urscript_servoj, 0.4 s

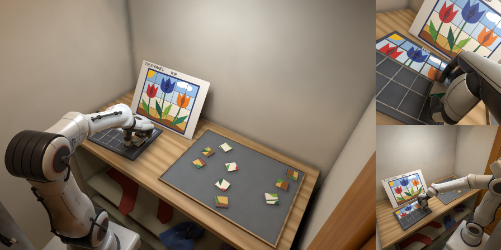R joints -13 -13 133 -22 27 27, 526 113 37, 2 12 -99, 99 -11 0, 25, tips 24 34 155, 24 96 157, 9 64 89, -14 61 80, -31 59 72. Torso joints 357. Base. Camera -213 -435 858, 73 28 -62, 39 -92 4
servoj([-0.2260, -0.2235, 2.3128, -0.3916, 0.4786, 0.4626])
rq_move(208)
set_thumb([0.024, 0.034, 0.155])
set_index([0.024, 0.096, 0.157])
set_middle([0.009, 0.064, 0.089])
set_ring([-0.014, 0.061, 0.080])
set_little([-0.031, 0.059, 0.072])
set_torso([0.357])
set_base([0.000, 0.000, 0.0000])

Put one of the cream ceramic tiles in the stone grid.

servoj([-0.2261, -0.2126, 2.3159, -0.4075, 0.4612, 0.4738])
rq_move(236)
set_thumb([0.024, 0.042, 0.152])
set_index([0.025, 0.088, 0.155])
set_middle([0.009, 0.064, 0.090])
set_ring([-0.015, 0.061, 0.080])
set_little([-0.030, 0.059, 0.073])
